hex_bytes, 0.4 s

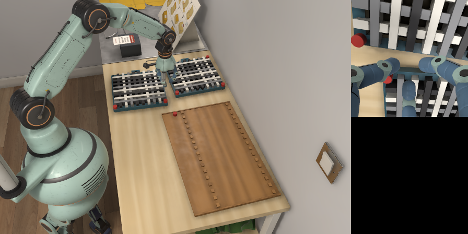R -47 997 1195, 0 100 0, 18 0 98, 28, tips 0 -22 146, 19 11 146, -19 10 147. Base. Camera 1073, 0 72 69, 100 0 0

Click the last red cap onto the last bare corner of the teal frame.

61D3F68267F08054E2D0B80080E8008008008008107FF800800800800
